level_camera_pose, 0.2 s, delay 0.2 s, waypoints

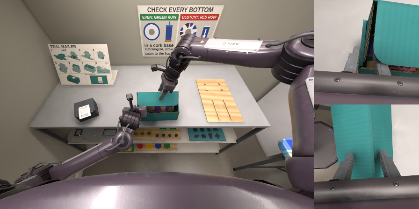R 20 490 421, -34 94 -1, -4 0 100, 47. L -110 558 378, -2 64 77, 100 -3 5, 24. Base. Head 0 54. Camera 705, 0 82 58, 100 0 0
R505623355466594499496500600047 L473639345498564577600497505024 B500500500 E500500

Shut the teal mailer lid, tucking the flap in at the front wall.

R505622355466594499496500600047 L472636340498564577600498505024 B501500500 E499499
